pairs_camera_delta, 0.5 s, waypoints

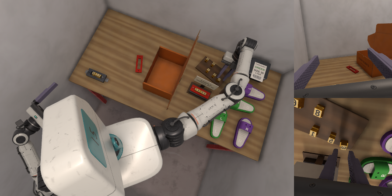R 459 -128 1102, -16 51 84, 89 44 -10, 27. L -392 -21 844, 64 -74 18, 76 59 -28, 128. Base. Camera 1940, 0 -23 -97

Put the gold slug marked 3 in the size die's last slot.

R: position x=-3 y=+13 z=+31 grip=-4 | L: position x=+0 y=+0 z=+0 | base forward=+0 left=+0 turn_left=+0.0
